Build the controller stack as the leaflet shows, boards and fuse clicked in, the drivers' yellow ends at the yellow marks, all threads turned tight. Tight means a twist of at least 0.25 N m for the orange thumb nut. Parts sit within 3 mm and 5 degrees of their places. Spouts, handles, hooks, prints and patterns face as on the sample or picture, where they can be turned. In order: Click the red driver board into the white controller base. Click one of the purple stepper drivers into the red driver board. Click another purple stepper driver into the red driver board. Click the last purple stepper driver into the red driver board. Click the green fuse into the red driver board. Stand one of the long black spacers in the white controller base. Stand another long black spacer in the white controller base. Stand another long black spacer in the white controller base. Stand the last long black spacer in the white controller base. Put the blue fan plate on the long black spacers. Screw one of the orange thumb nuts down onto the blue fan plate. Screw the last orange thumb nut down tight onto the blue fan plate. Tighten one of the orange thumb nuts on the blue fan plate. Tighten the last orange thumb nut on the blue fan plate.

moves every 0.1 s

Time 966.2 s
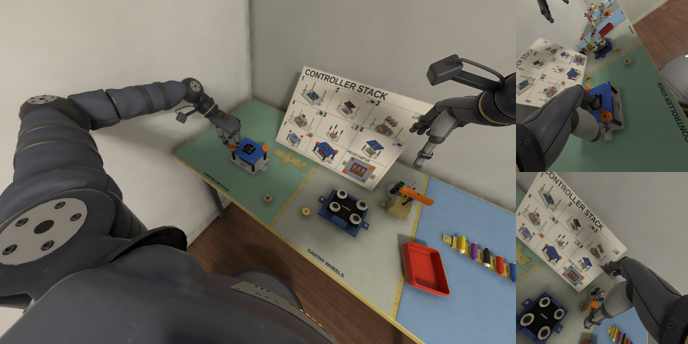C553 R591566319500600500545500589096t515488623i521606624m504606625r487607622l472604602e630553244 L477615366508600497408509537007t515468624i515438625m507455563r490458556l478458551e400554322 E527553

L501500499500523500500e519498516
L500500499500523500500
L500499499500524501500
L501499499500523501500
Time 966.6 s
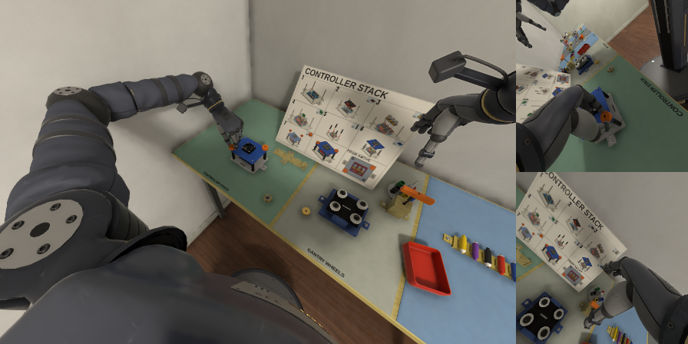C553 R591566319500600500545500589096t515488623i521606624m504606625r487607622l472604602e630553244 L477614366507600495423509563007t515468624i515438625m507455563r490457556l478458551e408553329 E527553

L500500499500523500500
L500499499500523500500
L500499499500523501500
L500500499500523501500
